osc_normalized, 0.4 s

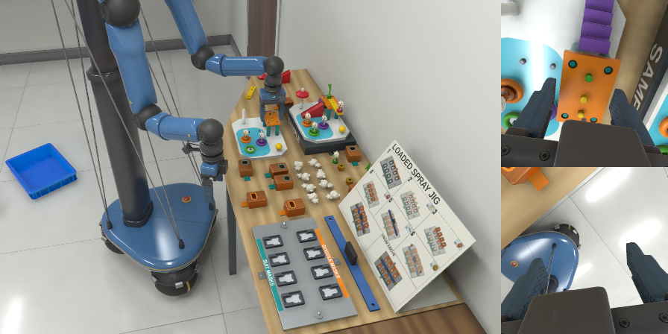R 388 -403 903, 0 0 -100, -5 -100 0, 94. L 508 71 882, 0 0 -100, 94 35 0, 65. Base. Camera 681 -1436 1894, -13 75 -64, 98 18 1

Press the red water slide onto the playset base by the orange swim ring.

[0.000, 0.000, 0.000, 0.000, 0.000, 0.000, -1.00, -0.002, 0.040, 0.074, 0.000, 0.000, -0.035, -0.38, 0.000, 0.000, 0.000]
